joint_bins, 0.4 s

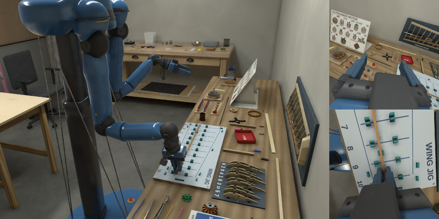R joints 22 -5 109 17 -100 -93, 411 -279 35, 15 26 -95, 96 -27 8, 13. L joints 33 -15 144 34 -66 -28, 467 330 310, 94 0 -34, 0 -100 0, 94. Torso joints 732. Base. Camera 424 -1284 752, -6 92 -40, 100 6 -2

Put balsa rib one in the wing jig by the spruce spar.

131 132 142 129 110 133 35 128 128 128 128 128 128 255 128 128 128 128
